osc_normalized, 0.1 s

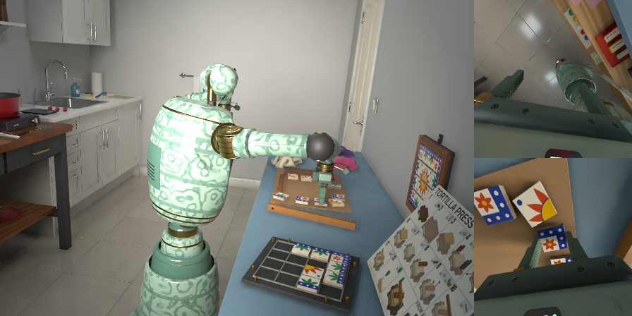R 480 -297 28, 0 0 -100, -58 -82 0, 49. L 320 340 166, 0 0 -100, 0 -100 0, 110. Base. Camera -489 -1419 569, 44 86 -26, 90 -44 7

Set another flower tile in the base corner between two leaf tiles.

[-0.002, -0.001, 0.040, 0.000, 0.000, 0.000, 0.29, 0.000, 0.000, 0.000, 0.000, 0.000, 0.000, -1.00, 0.000, 0.000, 0.000]
